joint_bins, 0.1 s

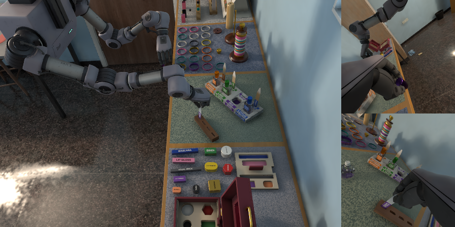R joints 51 -11 51 15 -70 -35, 713 -92 116, 2 2 -100, 76 64 3, 0, tips 15 42 124, 21 53 126, 5 54 125, -11 40 64, -27 38 57. L joints 14 15 113 61 -103 -51, 464 202 116, 3 -13 -99, -22 97 -14, 12, tips 15 -32 124, 22 -62 126, 5 -56 125, -11 -53 122, -30 -54 110. Torso joints 461. Base. Camera 861 -925 1083, -22 61 -77, 97 21 -11

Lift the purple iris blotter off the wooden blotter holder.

128 128 130 128 126 129 0 128 128 128 128 127 128 128 128 128 128 128 128 128 128 127 128 128 128 128 128 128 0 128 128 128 128 128 128 128 128 128 128 128 128 128 128 128 128 128 128 128
